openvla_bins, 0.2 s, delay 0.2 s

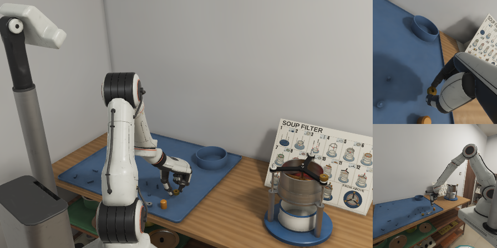R -43 274 1737, 5 90 42, 83 -27 49, 10, tips 22 44 176, 22 87 178, 10 63 90, -14 60 80, -31 60 72. Base. Camera 1036, -4 -90 -42

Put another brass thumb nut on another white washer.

166 111 111 128 124 126 0 128 128 128 128 128 128 128 128 128 128 128 128 128 128 128 128 128 128
